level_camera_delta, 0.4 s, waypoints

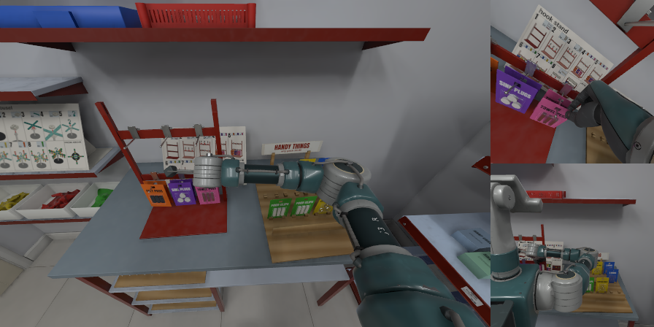R -124 438 435, -8 98 17, -3 -17 98, 0, tips 15 41 125, 16 54 126, 7 45 64, -10 42 57, -22 41 52. Base. Camera 630, 0 63 78, 100 0 0

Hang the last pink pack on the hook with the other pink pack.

R500502511500500500500t501507497i501493497m500500501r500499501l501499501 B500500500
